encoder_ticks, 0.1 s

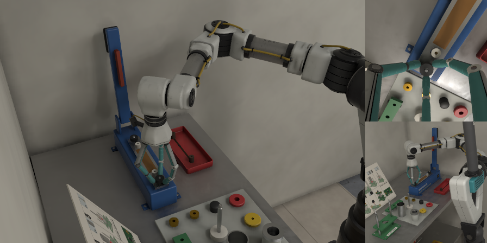R joints 105 54 -97 104 95 -89 -129, 610 -279 96, 0 0 -100, -100 1 0, 27, tips 0 -19 200, 18 10 200, -17 10 199. Torso joints 269. Base. Camera 916 564 918, -34 -75 -57, -91 42 -1
3239,2661,949,3235,3128,1038,578,27,0,-19,200,18,10,200,-17,10,199,269,0,0,2048

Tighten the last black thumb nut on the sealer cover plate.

3239,2661,949,3235,3128,1038,578,8,0,-5,197,3,1,195,-3,2,195,269,0,0,2048
